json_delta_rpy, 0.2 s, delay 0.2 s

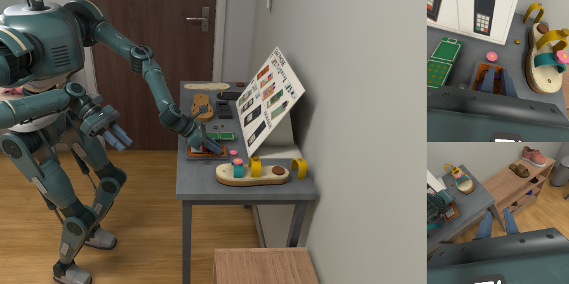R 445 -259 145, 81 -13 -57, -16 -99 0, 26. L 679 -34 36, 74 25 -62, 32 -95 1, 16. Base. Camera 908 -1060 749, -20 81 -55, 96 26 5

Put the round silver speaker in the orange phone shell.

{"left": {"position": {"x": -0.4, "y": 2.2, "z": 10.5}, "rotation": {"roll": 0.0, "pitch": 0.0, "yaw": -0.5}}}
